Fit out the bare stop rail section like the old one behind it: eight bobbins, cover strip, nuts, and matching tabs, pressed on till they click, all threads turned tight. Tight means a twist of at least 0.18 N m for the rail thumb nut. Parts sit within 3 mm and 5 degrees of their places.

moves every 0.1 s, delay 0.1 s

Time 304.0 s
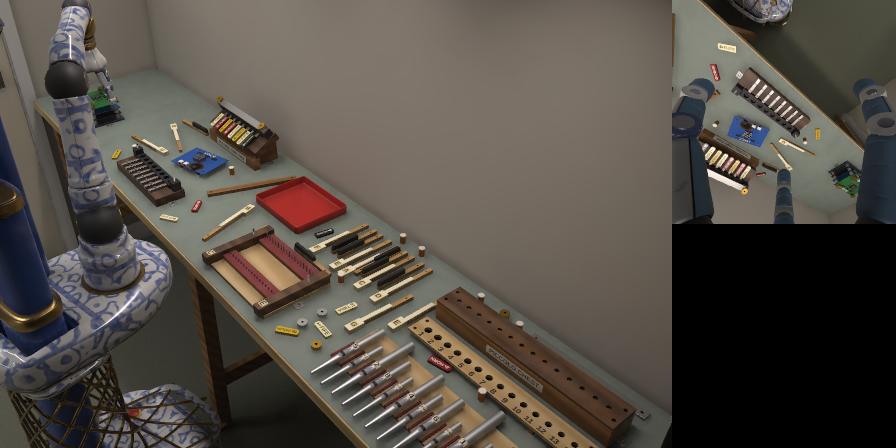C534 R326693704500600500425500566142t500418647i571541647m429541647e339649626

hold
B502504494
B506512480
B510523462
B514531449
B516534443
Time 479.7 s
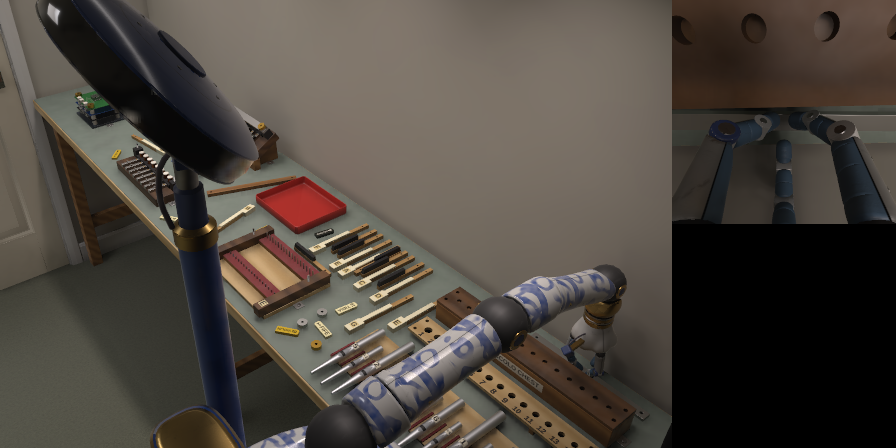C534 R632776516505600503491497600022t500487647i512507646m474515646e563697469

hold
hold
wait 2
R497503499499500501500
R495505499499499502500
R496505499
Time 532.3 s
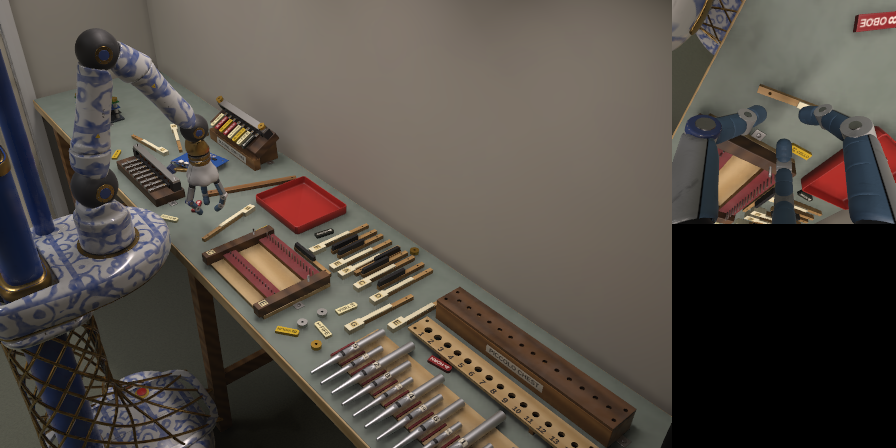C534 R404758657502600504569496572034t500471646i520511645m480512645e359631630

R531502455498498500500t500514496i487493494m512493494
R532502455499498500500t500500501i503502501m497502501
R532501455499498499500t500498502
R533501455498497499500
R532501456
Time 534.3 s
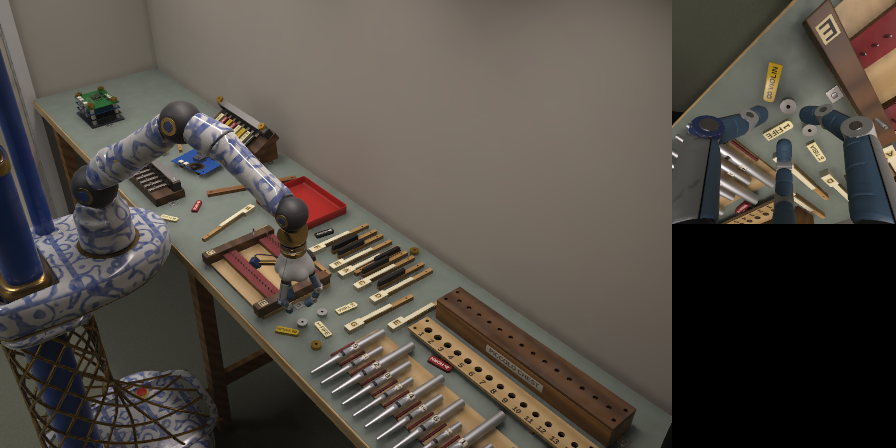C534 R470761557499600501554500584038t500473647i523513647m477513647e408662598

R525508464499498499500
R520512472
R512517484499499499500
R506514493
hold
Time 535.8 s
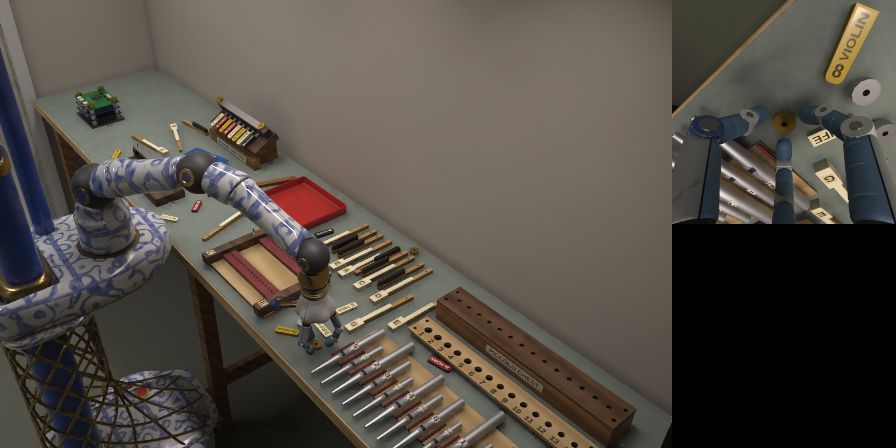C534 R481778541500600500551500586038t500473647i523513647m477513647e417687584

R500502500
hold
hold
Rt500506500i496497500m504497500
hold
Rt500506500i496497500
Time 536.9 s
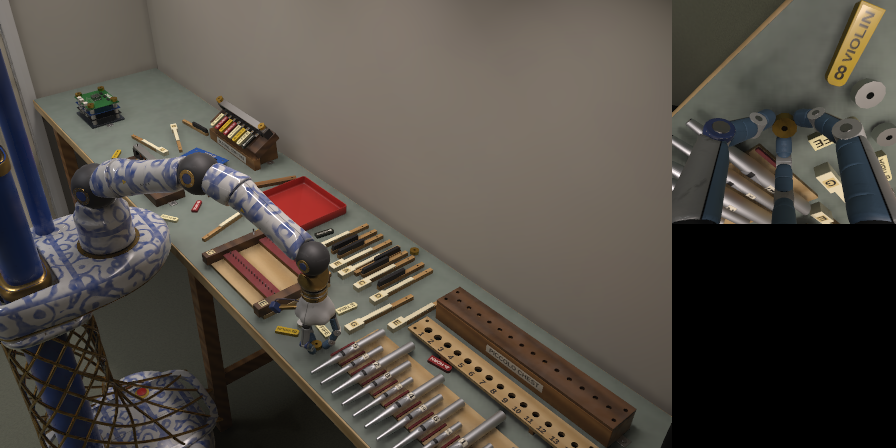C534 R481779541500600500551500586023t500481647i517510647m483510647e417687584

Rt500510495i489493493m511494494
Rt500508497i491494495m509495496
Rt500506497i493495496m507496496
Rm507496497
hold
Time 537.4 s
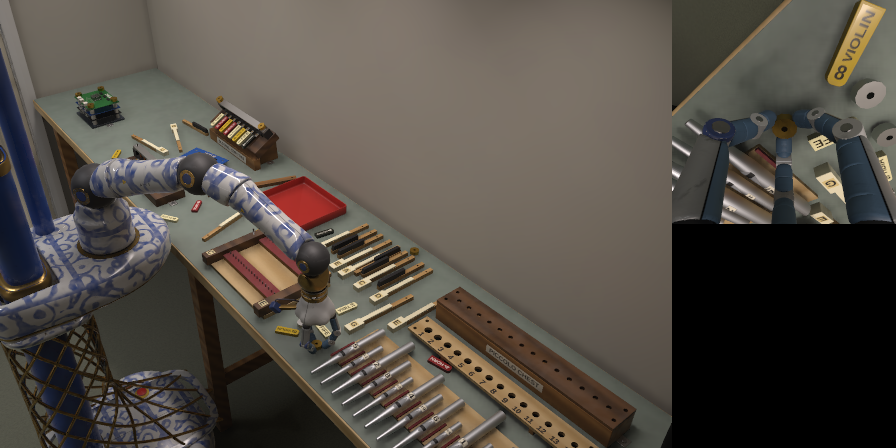C534 R481779541500600500551500586020t500483646i516509646m484509646e417688584

R500493500
R499483501
R497473504500499500500
R494468509500497500500e494475511
R489468516500494500500e491467516
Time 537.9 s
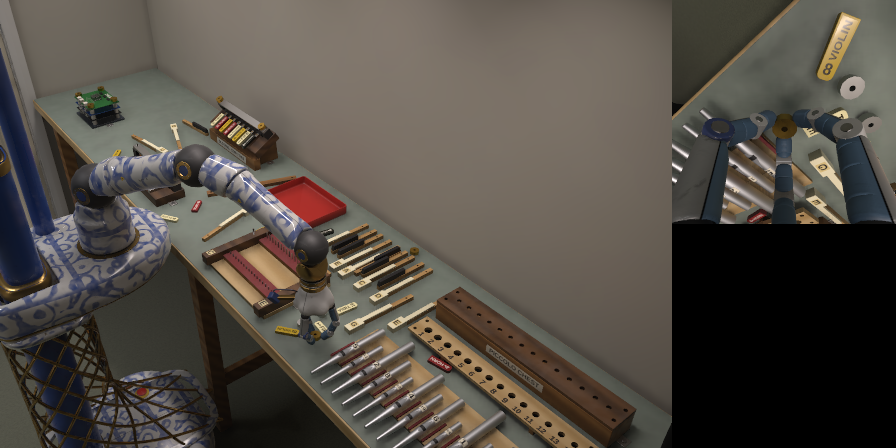C534 R480770543501600500550500587020t500483646i516509646m484509646e416683585

R483471524500492501500
R478476531500490501500t500507497i491495496m508495496
R475483536501488501500t500508496i490494495m509495495
R472489539501486501500t500509496i489493494m510494495
R470494542500485501500
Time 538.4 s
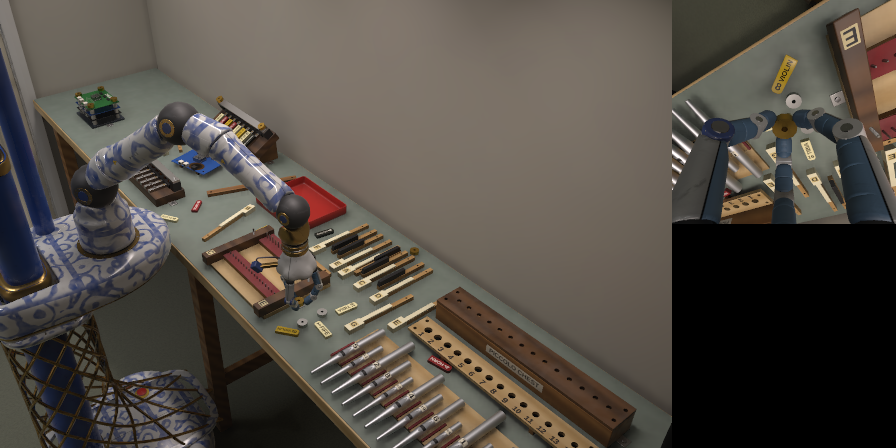C534 R469758558500600500533500594020t500483646i516509646m484509646e408662596

R469497544500484501500
R468498546500484501500
R468499545500484501500
R468499545501484501500
R468499546501484501500
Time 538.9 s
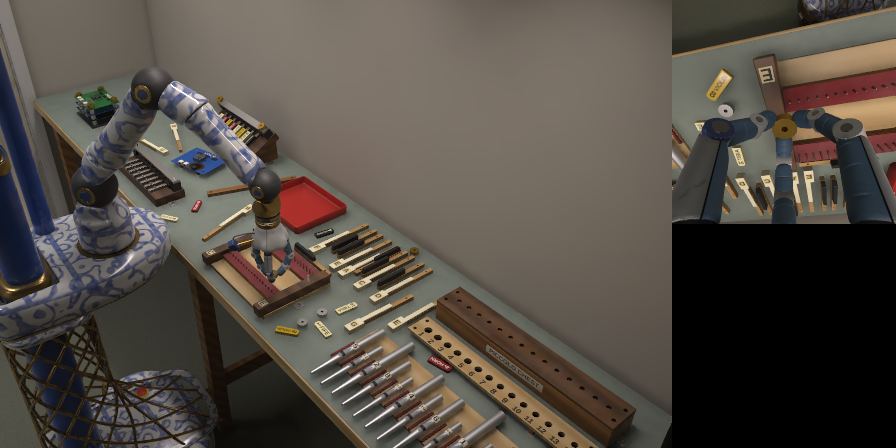C534 R452757583500600499503501600020t500483646i516509646m484509646e394646607

R469499545500485501500
R469499545500485501500
R468499546501484501500
R468499546501484500500
R468499545501484500500
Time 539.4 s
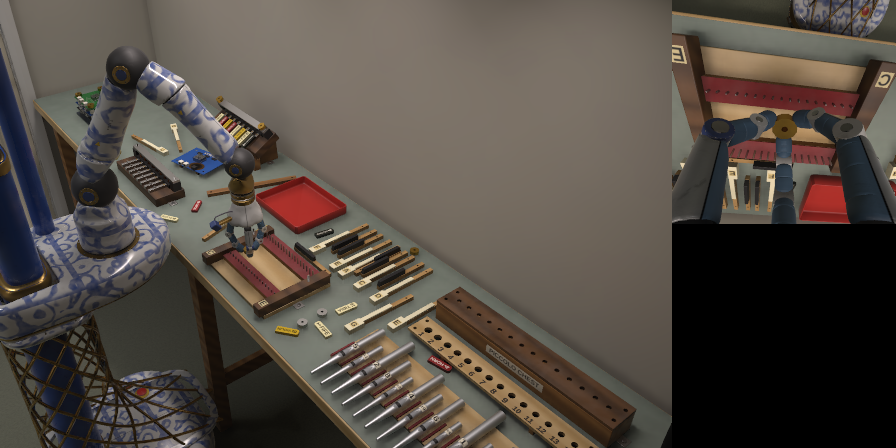C534 R435756608500600500474500597020t500483646i516509646m484509646e379637615

R468499545500484501500
R469499544500484501500
R469500545501485501500
R469500545501485501500
R469499545501484501500
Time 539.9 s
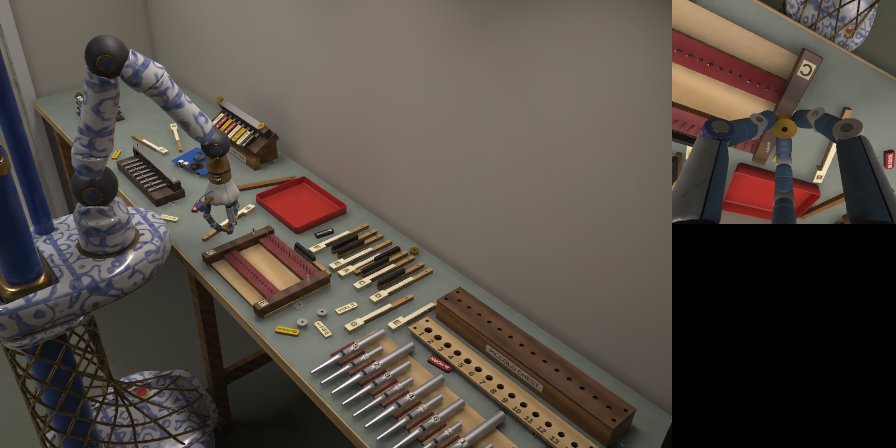C534 R418756634501600499446501584020t500483646i516509646m484509646e367632621

R469499545501484501500
R468499546501484501500
R469499545501485501500
R469499545501485501500
R469499546501485501500
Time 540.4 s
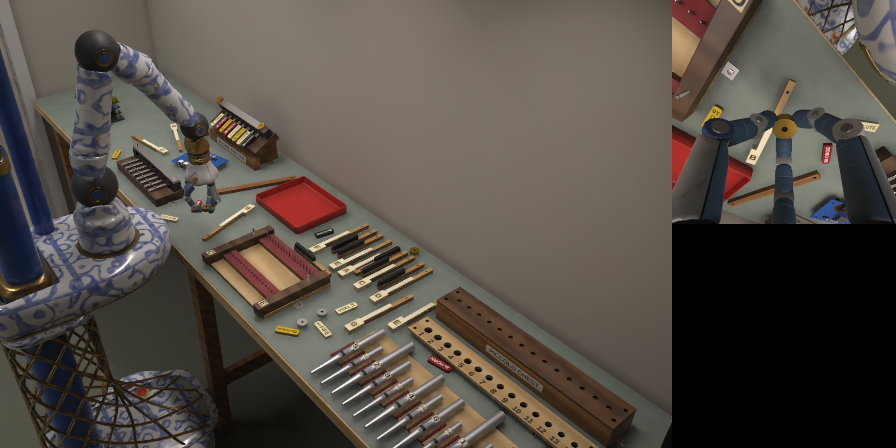C534 R401756659500600499424501565020t500483646i516509646m484509646e360631626

R469499547501484500500
R469500546501484500500
R468500546501484501500
R469499546501485501500
R469499547501485501500
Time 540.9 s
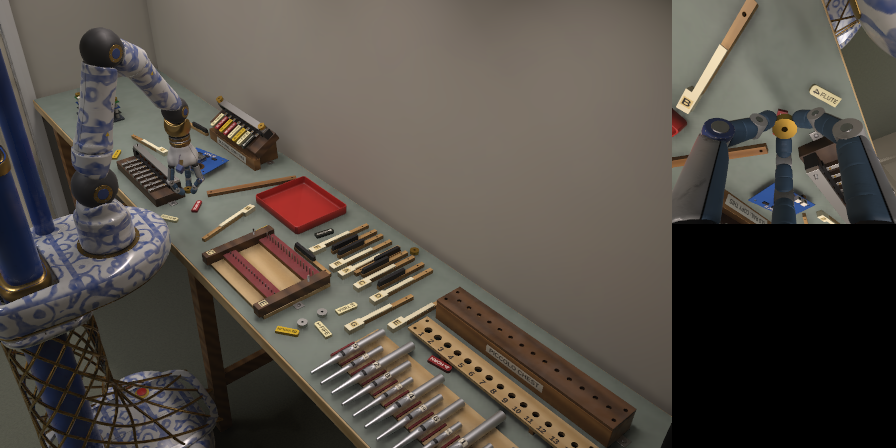C534 R384756684501600499408501539020t500483646i516509646m484509646e360632634

R468500547500484501500
R468500546500484501500e502510528
R469499546501485501500
R469499545501485501500
R468500545501484500500
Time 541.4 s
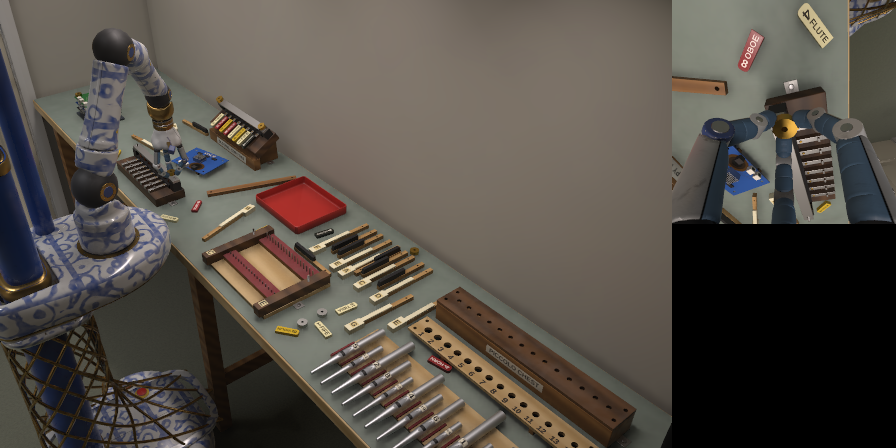C534 R366755709500600499401500510020t500483646i516509646m484509646e362638648

R468500545501484500500t500508497i490493495m509495496
R468499545501484501500t500507498i492494496m508496497
R469499545501485501500t500508497i490493495m509495496
R469500545501485500500t500509496i489493494m510494495
R469500544501485500500
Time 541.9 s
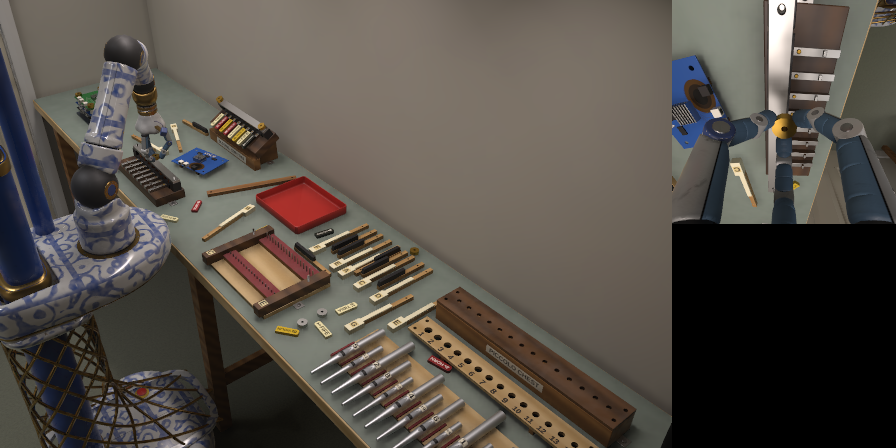C534 R349755735500600499402499480020t500483647i516509646m484509646e362648666

R470500543501485500500
R471500542501486500500
R472500540501486500500
R475500536501487500500
R477500534502488501500
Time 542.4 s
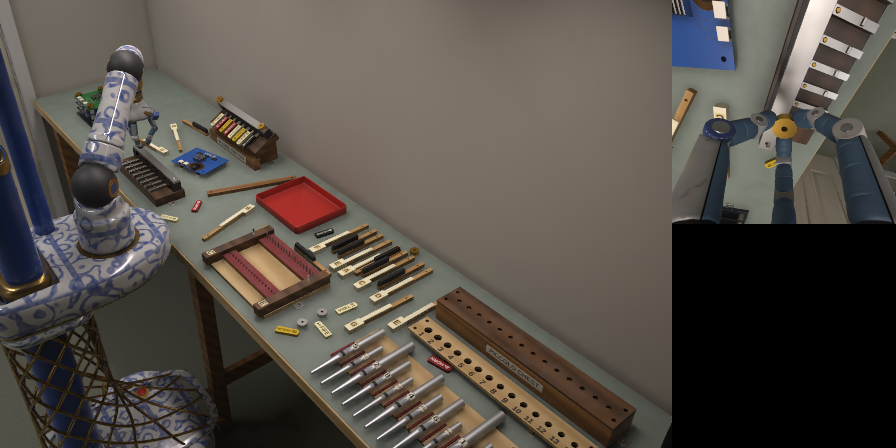C534 R333755758500600498411500454020t500483646i516509646m484509646e355664684

R482502527502491501500
R487506519501494500500
R493507510501497500500
Rt500506498i493495497m506496497
hold
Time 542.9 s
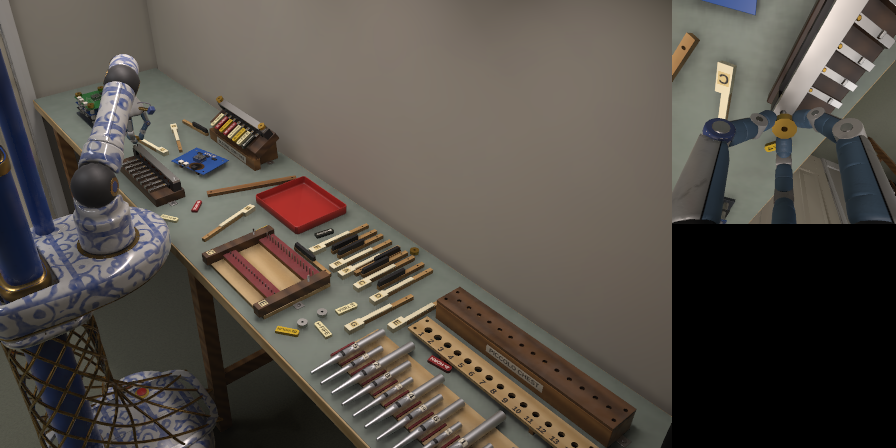C534 R326758769500600499418499443020t500483646i516509646m484509646e348677693

R501499500t500506497
Ri492495496
hold
R500500499500500499500
R500501500501500497500
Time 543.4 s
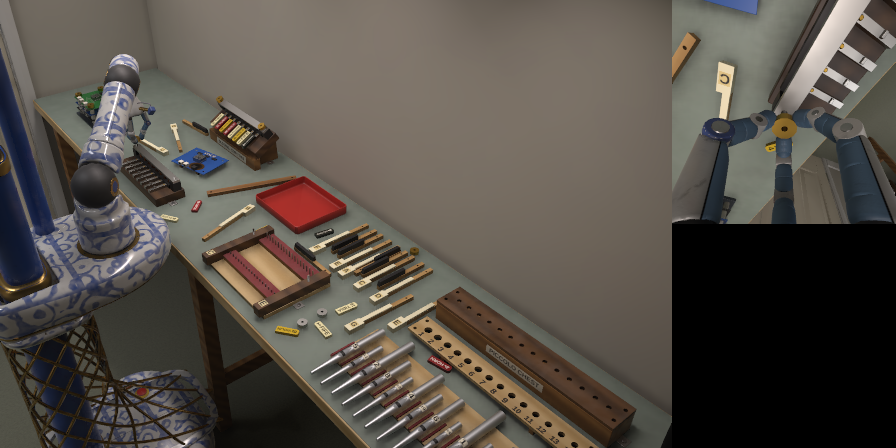C534 R326758769500600500418500443020t500482646i516509646m484509646e348677693

R500502500501500497500
R500503499
R500504500
R500504500
R500504500
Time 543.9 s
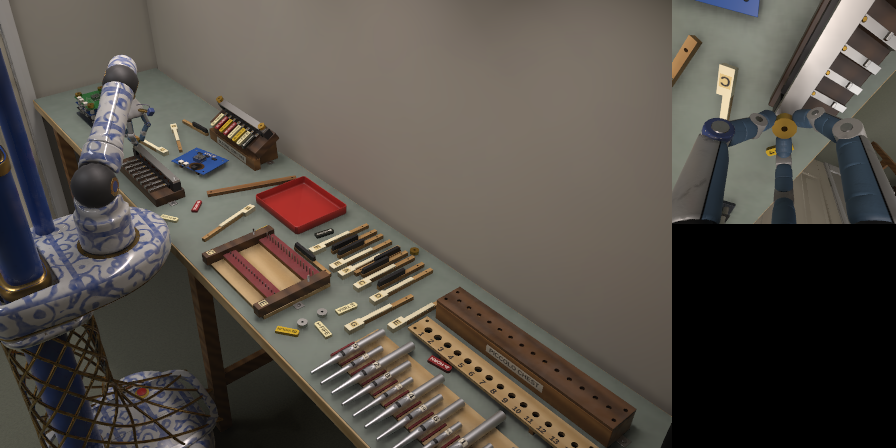C534 R326760769503600501418503443020t500482646i516509646m484509646e347677693

R500504500
hold
R500501500
hold
hold
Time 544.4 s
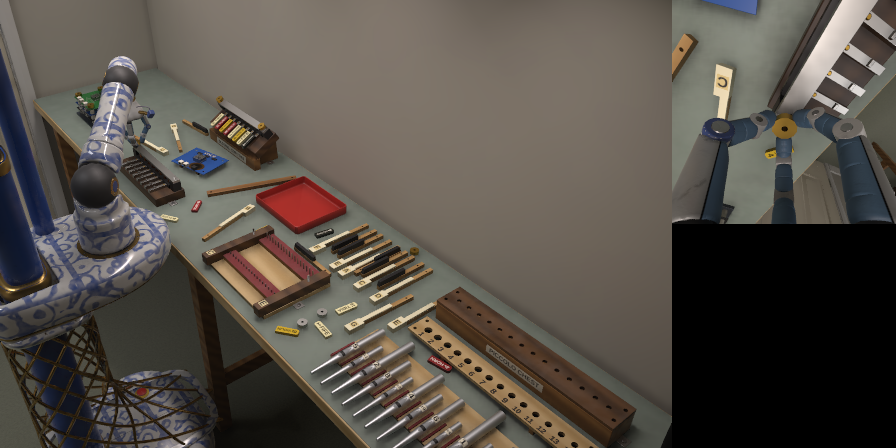C534 R326761769503600501418503443020t500483646i516509646m484509646e347678693

R501499500500507500500
R501499500500517500500
R500500500500528500500
R500500499500538500500t501507497i490494495m508494496
R501500499500548500500t501508497i489494495
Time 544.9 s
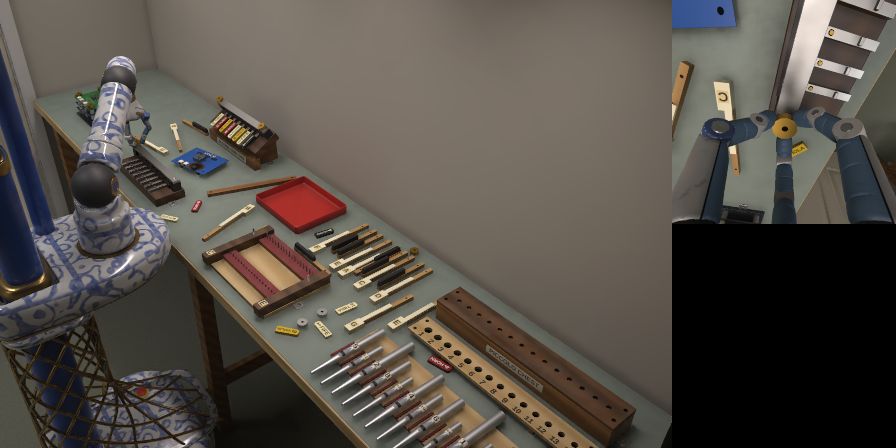C534 R326761769503600500404503471020t500483646i517509646m484509646e346678693

R501500500500554500500t501509496i488493494m510493495
R501499499500557500500t501509496
R500500499500558500500t501509496
R500500499500559500500t501509496
R500500499500558500500
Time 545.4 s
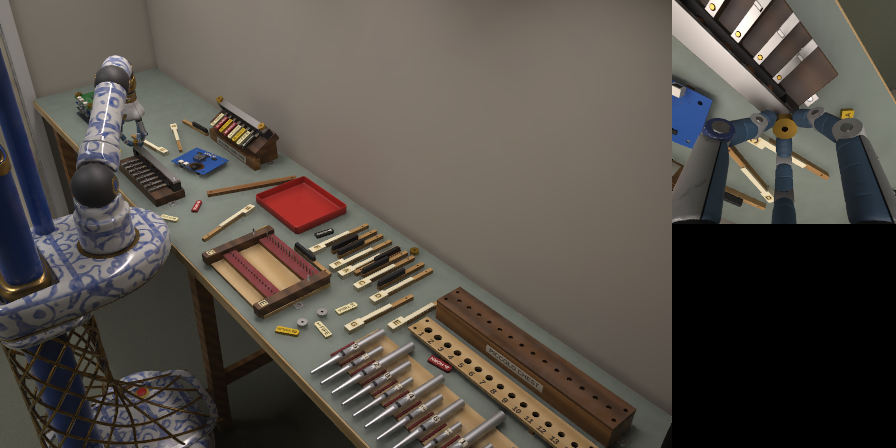C534 R326761769501600498428502569020t500483646i516509646m484509646e341678693

R500500499500557500500
R500500499500558500500
R500500500500557500500
R500500500500558500500
R500500500500558500500
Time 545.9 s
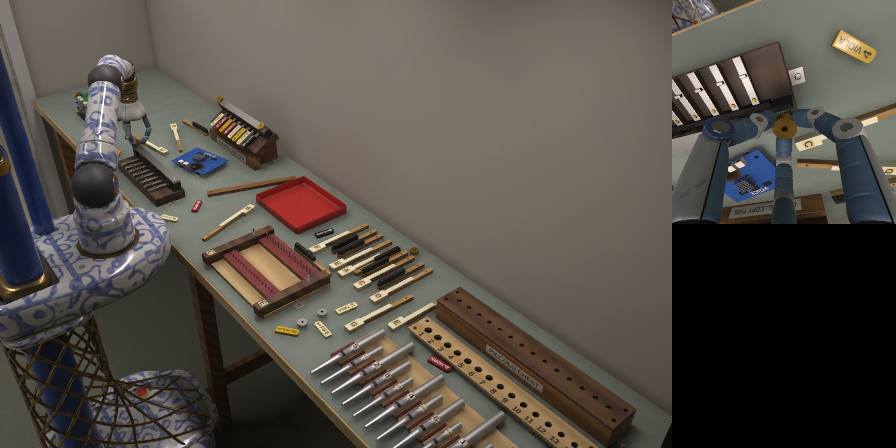C534 R326761769499600498528502596020t500483646i516509646m485509646e337677692

R500500500501558500500
R500500500501558500500
R500500500500557500500
R500500500500558500500
R500500500500557499500
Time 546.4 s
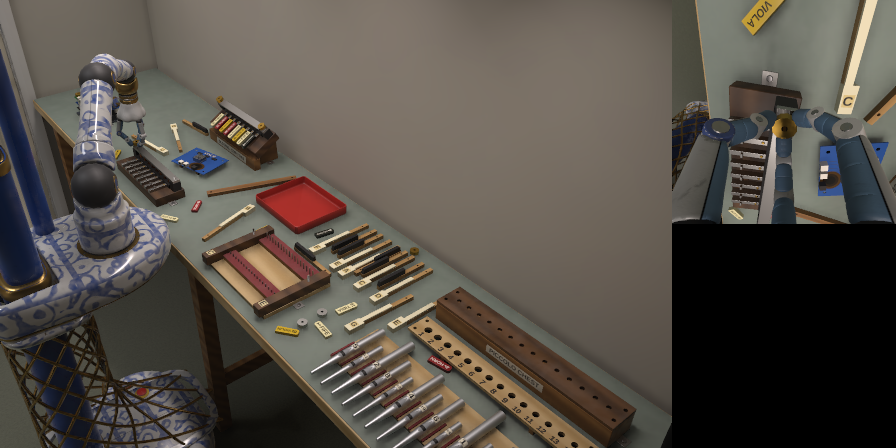C534 R326761768497600501598502518020t500483646i516509646m485509646e332675691

R500500500500557499500t501509496i488495494m509494495
R501500501501558500500
R501500501501558500500
R501500500500554499500
R501500500500534499500
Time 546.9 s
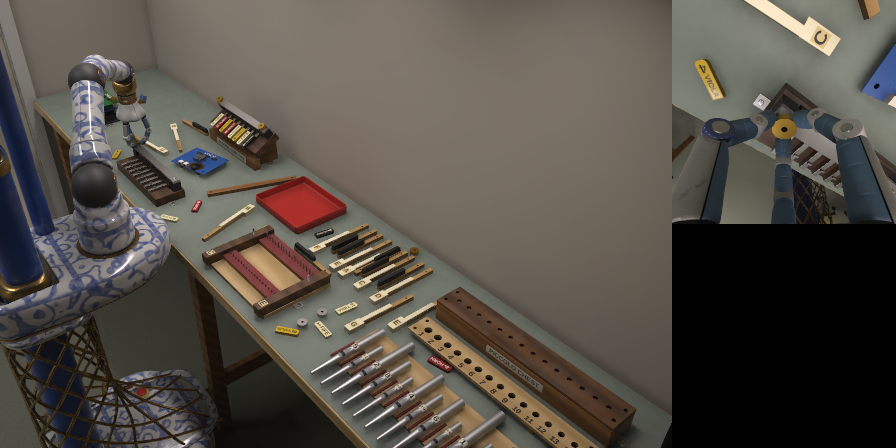C534 R326761769500600503561502421020t500483646i515509646m484509646e326674689

R501500500500512500500
hold
hold
R501500500500498500500t501507497i492495496m508496497
R501500500500496500500t500502499i497498499m503499499
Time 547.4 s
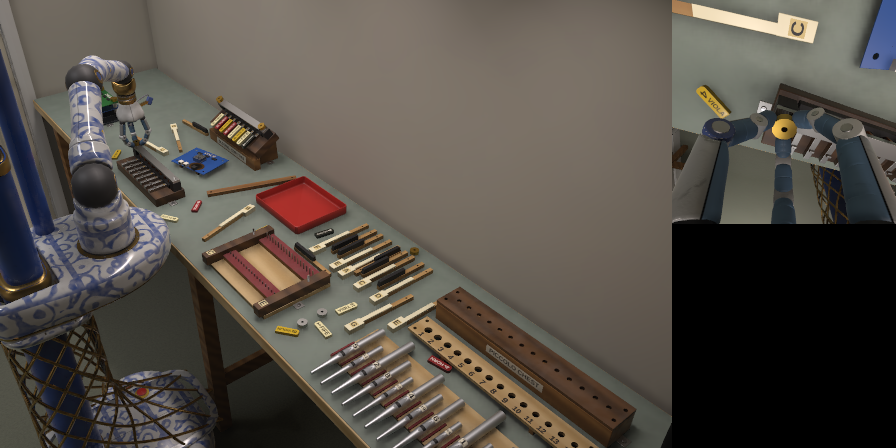C534 R326761769500600503544502410020t500483646i515509646m484508646e324675689

R501500500500491499500t500499500i501500500m499500500
R501500500500482499500t500499500i501501500m499501500
R501500500500465499500t500498500i502501500m499501500
R500500500500451499500t500498500i502501500m499501500
R500500499499445499500t500497500i503501500m498502500
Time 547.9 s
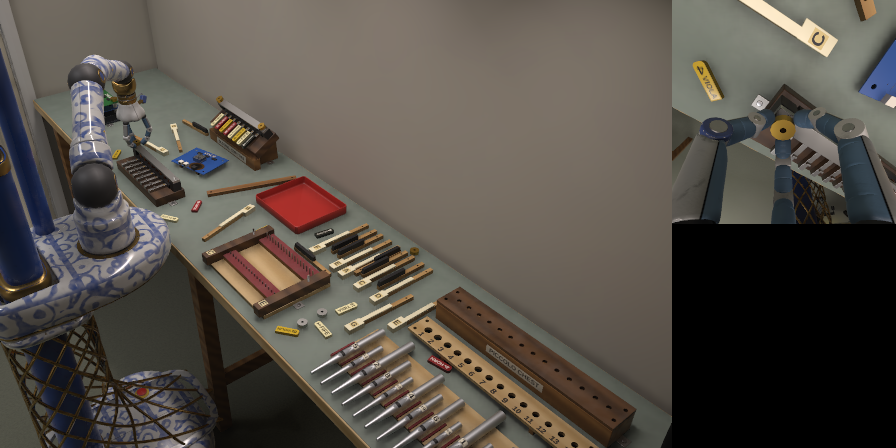C534 R326761769501600503576501435025t500480647i517511646m481510646e325675689

R500500499499443499500i501500500
R500499500500443499500i501500500m500500499
R500499500500443499500t500498500i501500500m500501500
R500499500499443499500
R500499500499444499500i502501501m499501501
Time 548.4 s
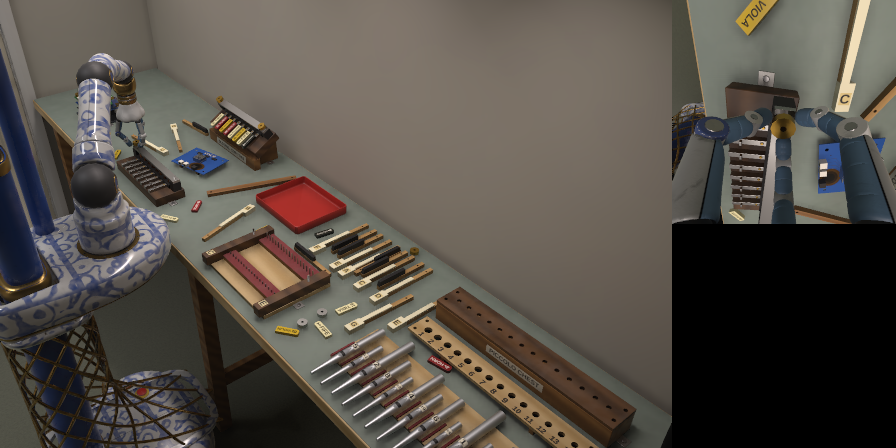C534 R326761769500600502593499536029t500477647i519511646m480511646e331674690

R500499500499444500500
R500499500500444500500
R500500500500443499500
R500500500499443499500
R500500500499444499500
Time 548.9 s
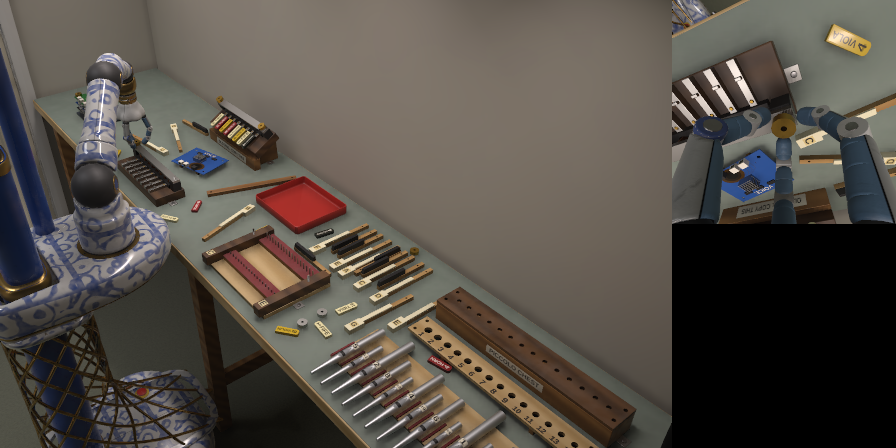C534 R326761769500600502512498599031t500476647i521512647m479512647e337674691

R500500500500444500500
R500499499500443500500
R500499499499444499500
R500500500499443499500
R500500500500443500500
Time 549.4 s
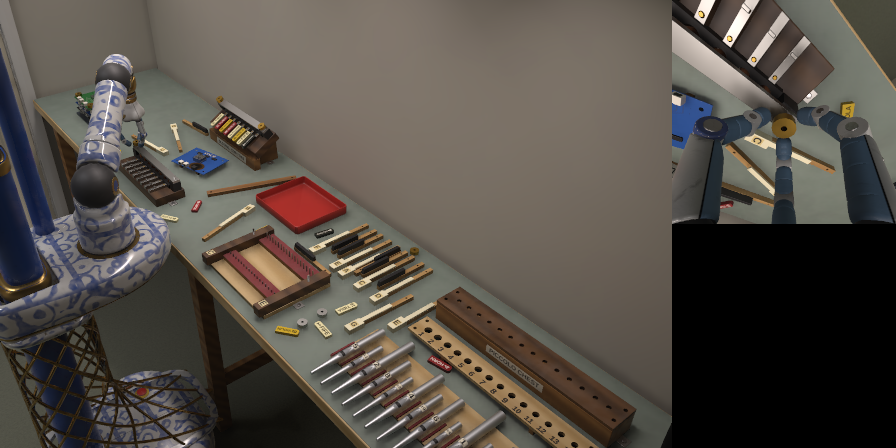C534 R326761769500600500419500559032t500476647i521512647m479512647e343676692

R500499500500443500500
R500499500500444499500
R500500500500444499500
R500500500499444500500
R500499500499443500500
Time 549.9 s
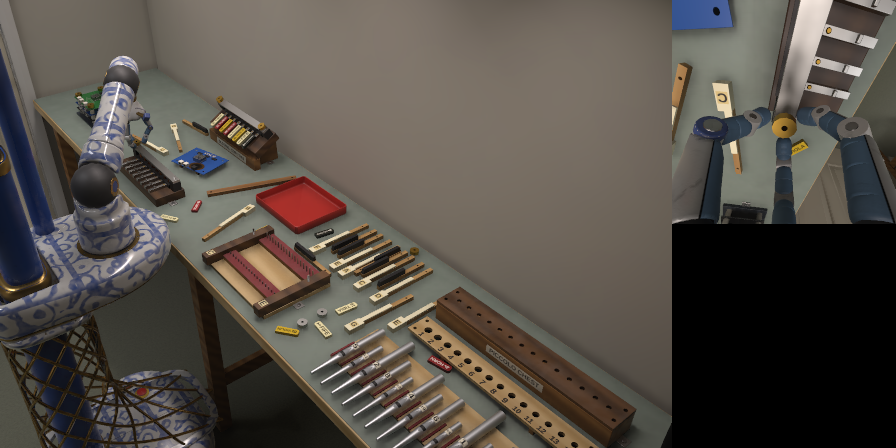C534 R326761769501600500410501456032t500476647i521512647m479512647e348678693

R500500500500444500500
R500500499500444500500
R500499499500448500500
R500499500500468500500
R500500500500489500500
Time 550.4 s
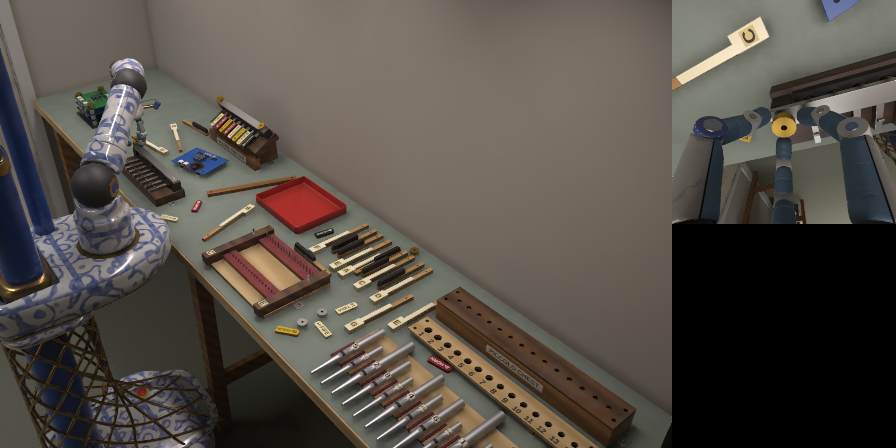C534 R326761769501600500489500401032t500476647i521512647m479512647e352681694

R500500500
hold
Rt500503500i497498500m503499500
R500500500500501500500t500505500i495497500m505498500
R500500499501503500500t500505500
R500500499501509500500t500502499i498499499m502499499
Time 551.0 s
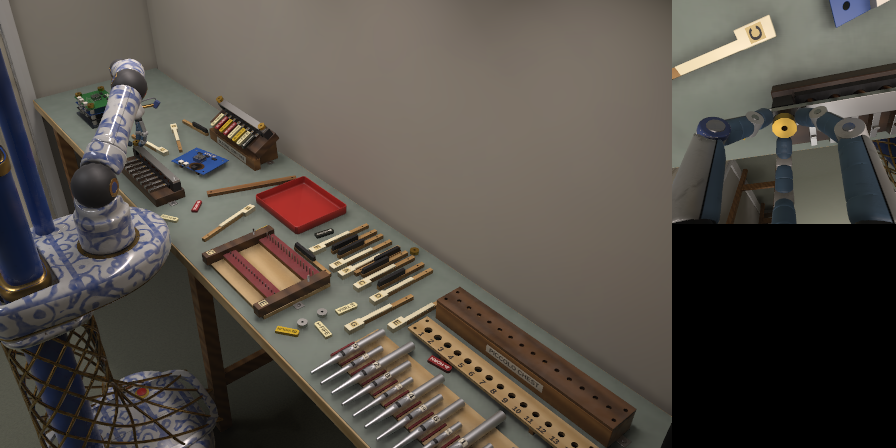C534 R326761769501600500492500400025t500480647i518510647m482511647e352681694

R500500499500518500500t500505497i493496496m506496496
R500500500500534500500t500509496i488493494m512493494
R500499500500549500500t500508497i490494495m509494495
R500499500500555500500t500508497i489494495m510493495
R500499500500557500500t500510496i488493494m511492494
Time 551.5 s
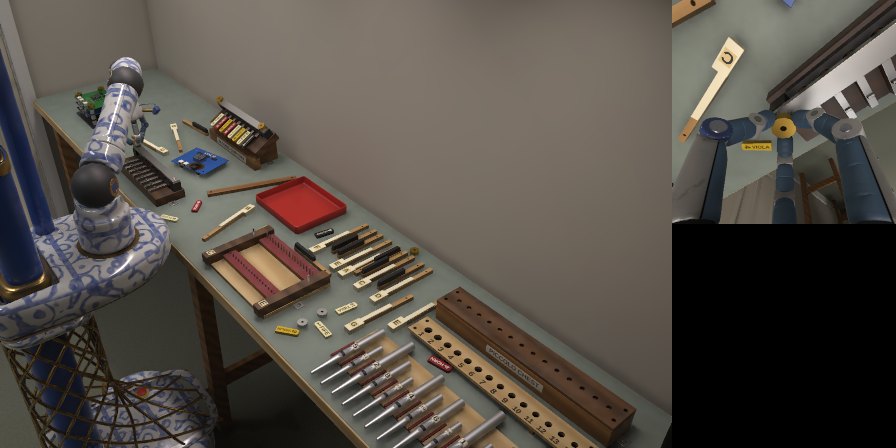C534 R326761768501600500436501423020t500482646i516509646m485510645e350679693

R501499500500557500500t500511495i486492493m512490493
R501499500500556500500t500512494i485491491m514489492
R501499500500556500500
R501499499500557500500
R501499499500556500500
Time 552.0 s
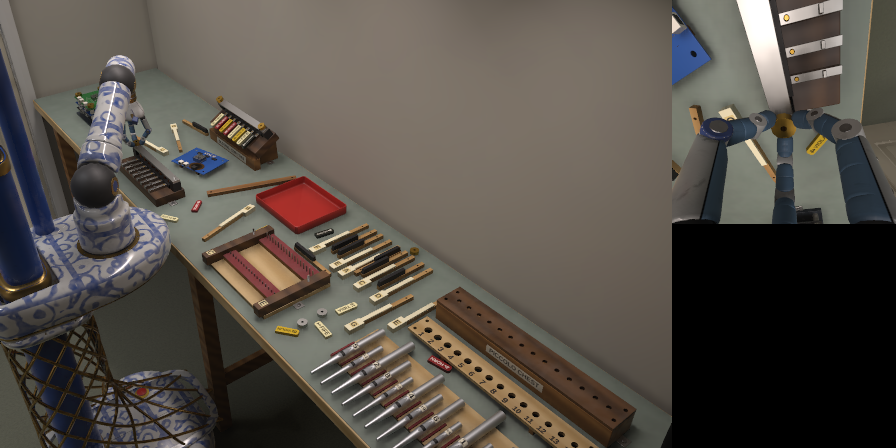C534 R326761769501600500402501520019t500482646i515509646m485510646e345677693

R501499499500556500500
R501499499500557500500
R501499499500557500500
R501499499500556500500
R501499499500556500500
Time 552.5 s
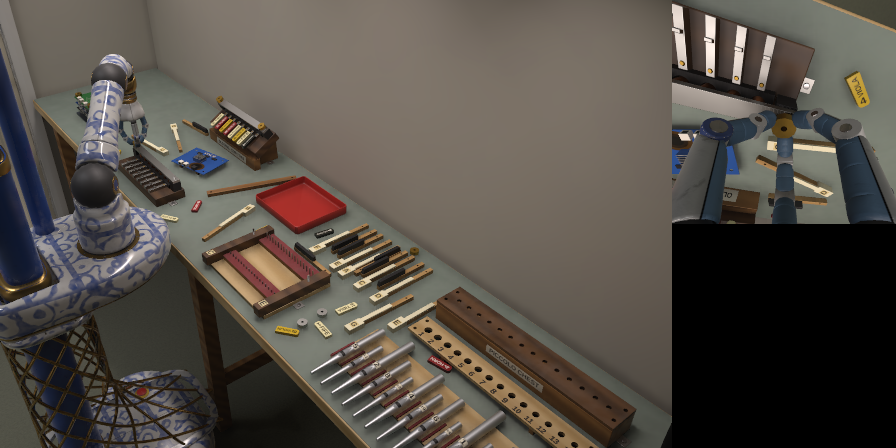C534 R326761769500600500471500596019t500483645i515509646m486510646e340676692

R500499499500557499500
R500500499500557499500m513488492
R501500499500557500500
R501499499500558500500
R500500499500557500500
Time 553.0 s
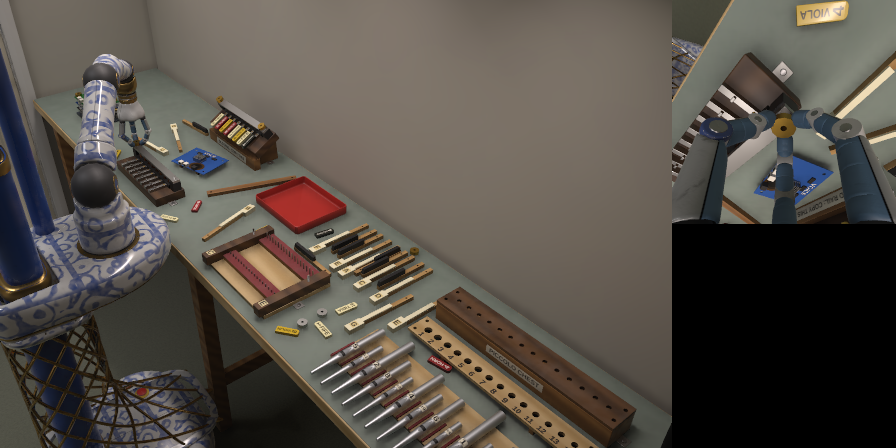C534 R326761769500600500571500570019t500482646i515508646m486509645e335675691

R500500499501556500500
R500499499501556499500
R500499499500557499500
R500500499500557500500
R500500500501557500500
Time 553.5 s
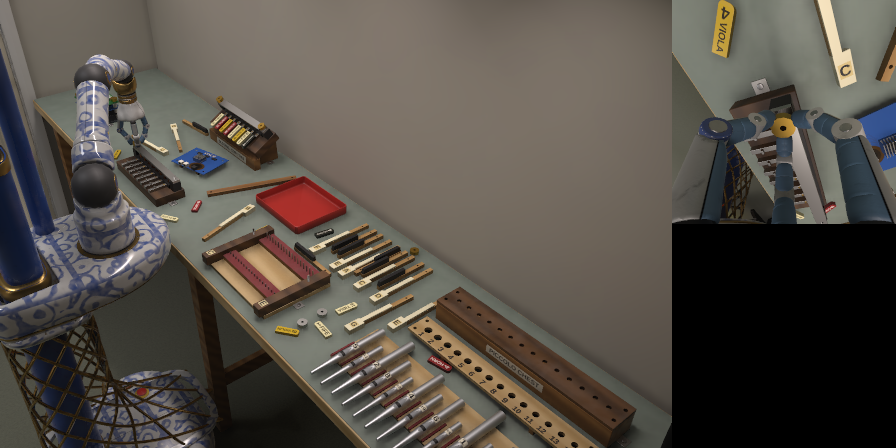C534 R326761769500600500596500471019t500482646i515508645m486509645e329675691

R501499500501557500500
R500499500500552500500t500513494i486491493m512489492
R500500500500533500500
R501499500500512499500
hold
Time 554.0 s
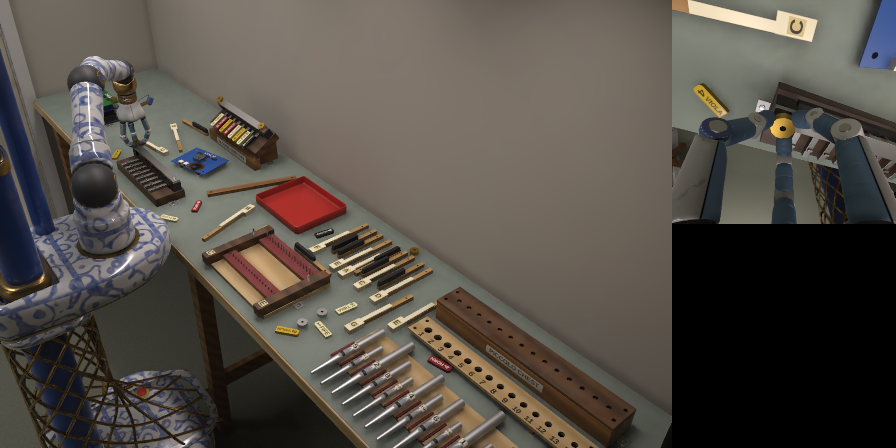C534 R326761768500600500543500410019t500482646i515508646m485508646e325676690

R500500500500500500500
Rt500510496i490493495m510491494
R501500500500499500500t500503498i497497498m503497498
R501500500500497500500t500499500i501500500m499500500
R500500500500491500500t500499500i501501500m499501500
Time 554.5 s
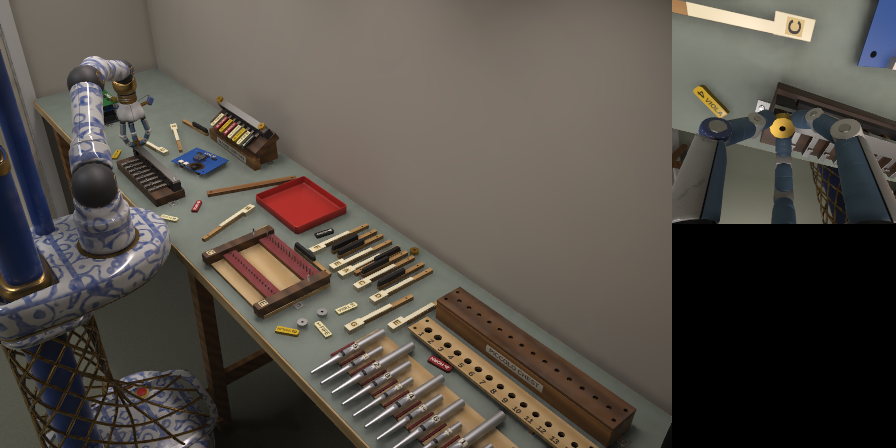C534 R326761768500600500544500410020t500481646i515508646m484509646e325676690

R500500500500482500500t500498500i502501500m499501500
R500500500500466500500t500498500i502501500m498501500
R500499500500451500500t500498500i502501500m498501500
R500499500500445500500
R500500500499444500500i503501500m499501500
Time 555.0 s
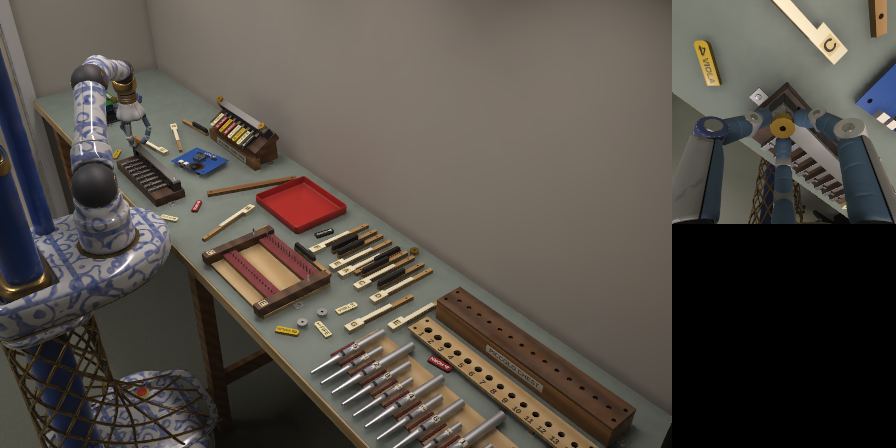C534 R326761769500600501587500451027t500478646i517510646m482510646e327675690

R500500499499443500500m499501500
R500500500500443500500t500499500i502501500m498502500
R500499500500443501500
R500500500499443501500i501501500
R500500500499444500500
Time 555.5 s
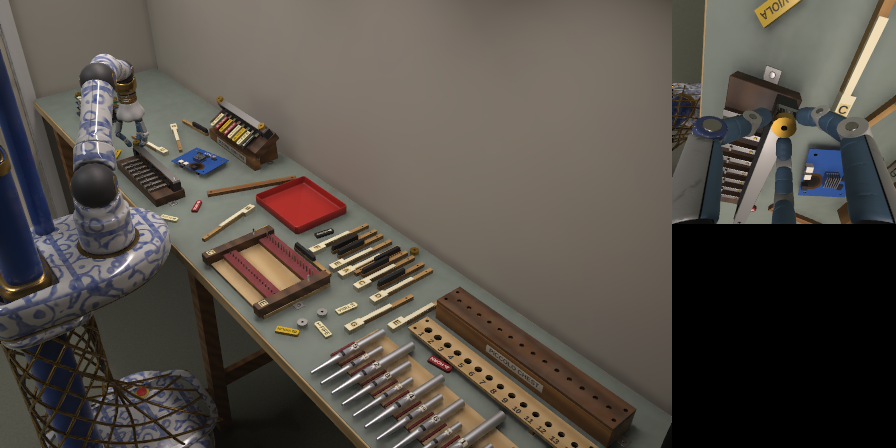C534 R326761769500600500584500554031t500477646i520511646m480512646e333675691

R500500500500443500500
R500499500500443500500
R500499499500444500500
R500500500500443500500
R500500500499444500500
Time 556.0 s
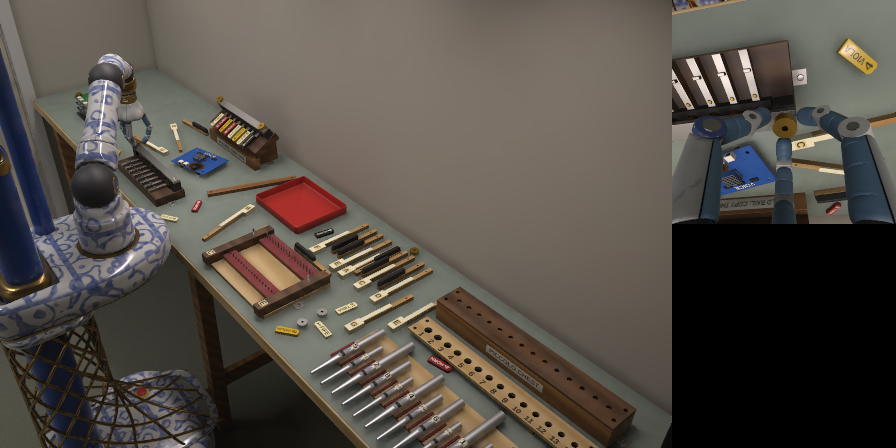C534 R326761768501600500493500600032t500476646i521512646m479512646e338675692

R500500500499443500500
R500499500500443500500
R500499499500444500500
R500500500500444500500
R500500500499444500500
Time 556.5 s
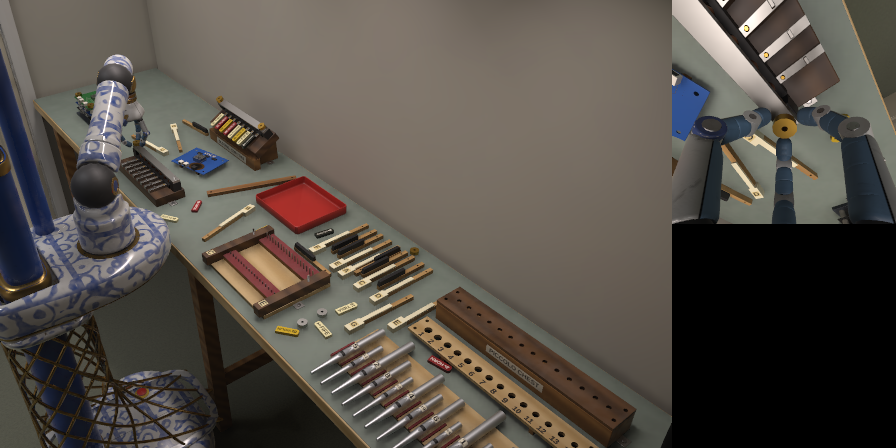C534 R326761768501600500409501541032t500476646i521512646m479512646e344676692

R500500500499443500500
R499500500500443500500
R500499499500443500500
R500499499500443500500
R500500500500444500500
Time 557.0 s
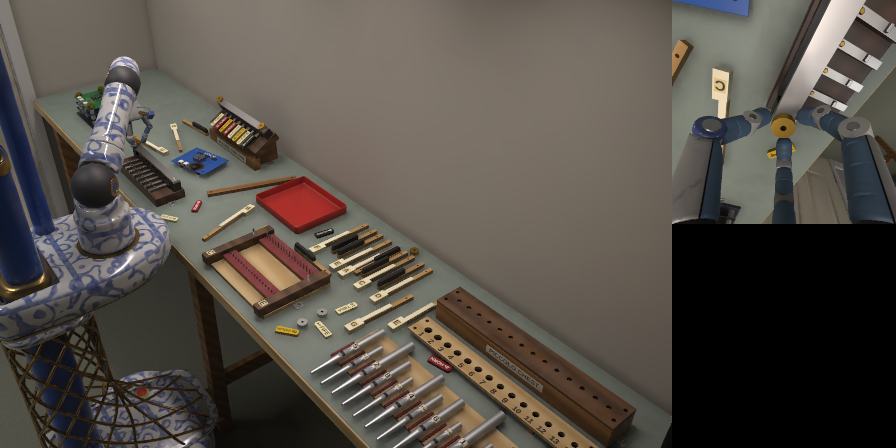C534 R326761768501600500421501439032t500476646i521512646m479512646e348678693

R500500500500443500500
R500499500500447500500
R500500500500468500500
R501500500500489500500
hold
